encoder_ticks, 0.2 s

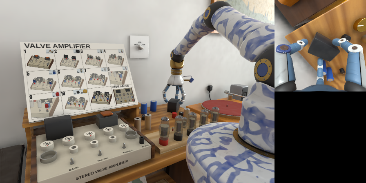R joints 26 56 11 68 -11 56 -138, 633 -200 860, 0 0 -100, -56 83 0, 75, tips 0 -46 146, 40 22 146, -39 23 146. Torso joints 547. Base. Camera -84 456 1151, 84 -48 -25, -49 -87 1
2342,2685,2174,2820,1926,2685,477,75,0,-46,146,40,22,146,-39,23,146,547,0,0,2048

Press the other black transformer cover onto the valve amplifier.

2342,2685,2174,2821,1926,2685,477,70,0,-42,146,37,21,146,-36,21,146,547,0,0,2048
